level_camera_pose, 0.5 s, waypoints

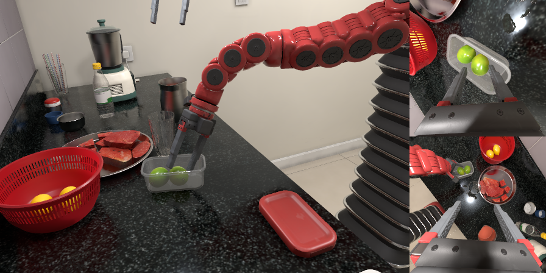R -110 83 947, -20 90 -38, -93 -6 35, 80. L -86 406 681, -42 87 -27, 73 50 46, 52. Camera 462, -3 44 90, 100 6 0
R472521487480590462407494535080 L479601420458587473573550546052

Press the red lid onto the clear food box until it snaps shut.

R473521487479590462407494535080 L498588412470591470580541544052
